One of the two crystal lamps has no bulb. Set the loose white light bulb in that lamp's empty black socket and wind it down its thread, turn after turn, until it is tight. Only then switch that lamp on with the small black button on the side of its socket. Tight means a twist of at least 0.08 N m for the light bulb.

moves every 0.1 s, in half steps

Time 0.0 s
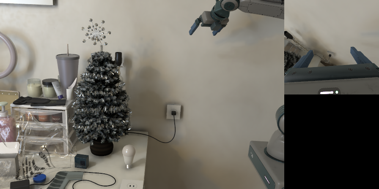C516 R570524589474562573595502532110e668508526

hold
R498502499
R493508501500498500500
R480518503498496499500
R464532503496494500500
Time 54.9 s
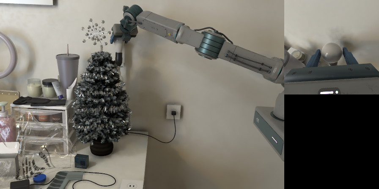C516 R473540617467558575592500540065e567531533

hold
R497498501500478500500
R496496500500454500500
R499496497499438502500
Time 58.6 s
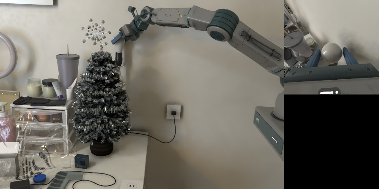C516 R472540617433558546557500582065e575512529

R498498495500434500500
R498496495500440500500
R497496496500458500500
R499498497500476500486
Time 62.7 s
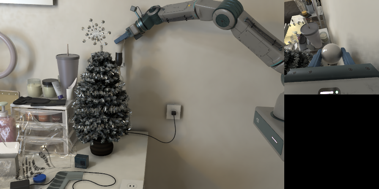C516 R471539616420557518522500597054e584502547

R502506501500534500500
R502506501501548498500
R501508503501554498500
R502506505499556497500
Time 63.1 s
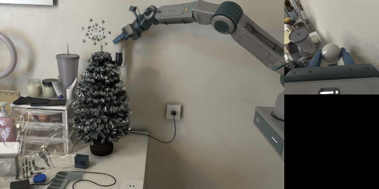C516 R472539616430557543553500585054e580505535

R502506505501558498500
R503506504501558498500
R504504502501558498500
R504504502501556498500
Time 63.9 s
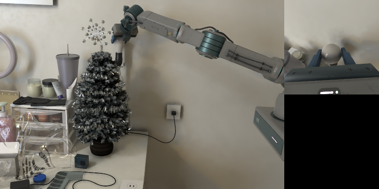C516 R473540617466557575591500541065e567530532

hold
hold
R501498503500496500500
R497496501500476500500
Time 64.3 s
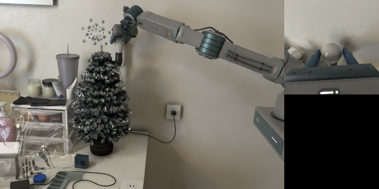C516 R473540617465557574590500543065e567530533

R496496498498454499500
R498496495498440499500
R499500497499434502500
R496502498499430502500
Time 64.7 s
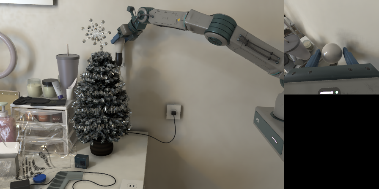C516 R472540617438558553565500576065e573516527

R497502494500430500500
R498496492500434500500
R498496495500440500500
R499496497500458500500
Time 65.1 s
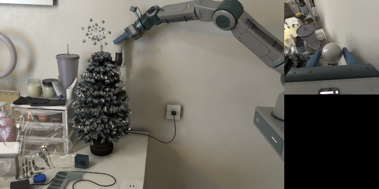C516 R471540616421557522527500596065e583502543

R498498499500476500486
hold
hold
hold
R501502498500502500495
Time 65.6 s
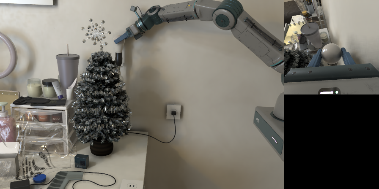C516 R471539616420557517521500598055e584502547

R500504500500516500500
R501506503501534498500
R501508503501548498500
R503508504501554498500
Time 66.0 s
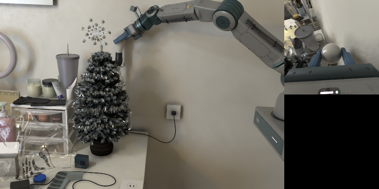C516 R472539616425557533540500592055e582503539

R503508504501556498500
R502506505501558498500
R501506503501558498500
R501506503501558498500
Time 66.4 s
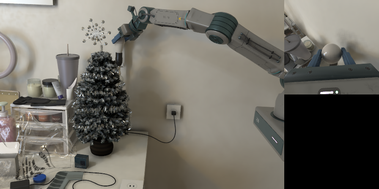C516 R472539617443557559572501570055e573517526

R503504504501556498500
R503504504501550498500
R504506502501534498500
R504506502501516498510
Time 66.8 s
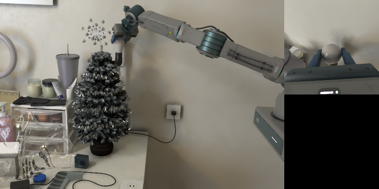C516 R473539617465557574590501543055e567530532

hold
R500502500501502498500
hold
hold
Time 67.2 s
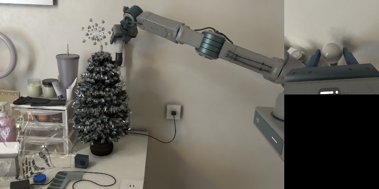C516 R473540617467557575591500540065e567531533

hold
R498496499500482500500
R498494499500464500500
R500494496500450500500
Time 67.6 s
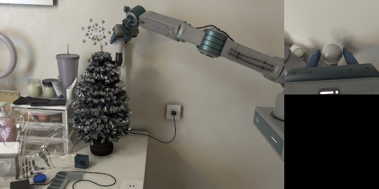C516 R472540617458557571586500551065e568527528

R500498496500444500500
R496502498498442499500
R497502496498442499500e552406551
R497500496500440500500
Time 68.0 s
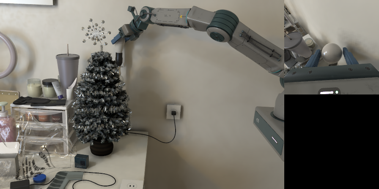C516 R472540616435558549560500580065e576510530

R498498495499440502500
R498498495500444500500
R497498494500450500494
R498498495500466500500
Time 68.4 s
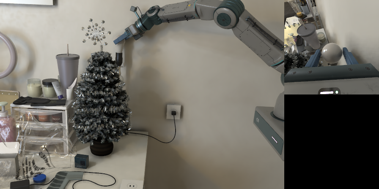C516 R472540615421558521525500597064e584501546

hold
R501500498500498500494
hold
R500502500500500500494
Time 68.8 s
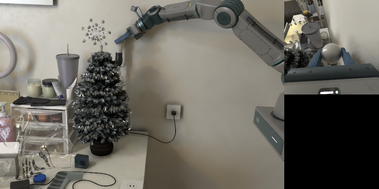C516 R472539615420557516519500598054e585500548

hold
R500502500500500500494
R498504499
R497512501
R496522500500502500500
